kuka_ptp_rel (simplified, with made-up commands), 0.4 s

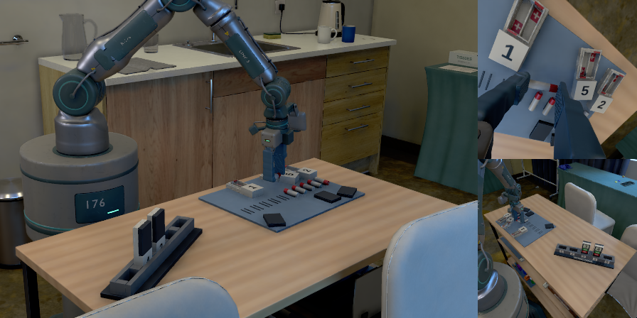R joints -54 40 101 14 35 17, 340 490 62, -7 14 -99, -43 89 16, 48. Torso joints 124. Base. Camera 1773 -577 697, -80 51 -32, 53 84 2

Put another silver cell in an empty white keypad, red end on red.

PTP_REL {A1 -4.89, A2 -1.26, A3 2.73, A4 -8.27, A5 -6.16, A6 44.96}
GRIP(45.2)
